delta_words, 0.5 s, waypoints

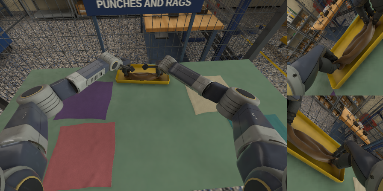R 92 559 606, 1 99 16, -4 -16 99, 0, tips 15 36 125, 21 51 126, 4 51 126, -12 47 122, -28 49 109. L -106 556 615, -1 99 17, -37 15 -92, 0, tips 16 -35 124, 22 -52 126, 3 -49 126, -13 -47 122, -28 -49 109. Base. Head 0 52. Camera 1451, 0 79 61, 100 0 0

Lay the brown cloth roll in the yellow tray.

R right 3 down 9 away 10 tipnear 6 close 1t504533485i498480491m501490495r500500500l500500500 L left 2 down 10 away 11 tipnear 6t503468485i496521490m502510495r500500500 B500500500
